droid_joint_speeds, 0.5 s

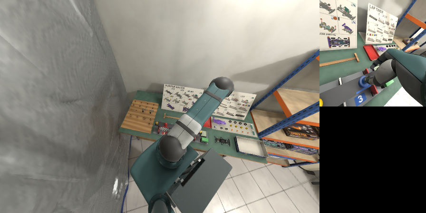R joints 85 63 130 -50 24, 119 -390 158, 25 -2 -97, -25 -97 -4, 16, tips 15 24 124, 16 68 125, 6 43 74. Torso joints 910. Base. Camera -5 127 1053, 45 -39 -80, -65 -76 0

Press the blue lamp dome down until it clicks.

[0.00, -0.07, 0.06, 0.02, 0.00, 0.85, 0.001, 0.002, 0.000, 0.000, 0.000, 0.000, 0.000, 0.000, 0.000, 0.000, 0.000, 0.000, 0.000]
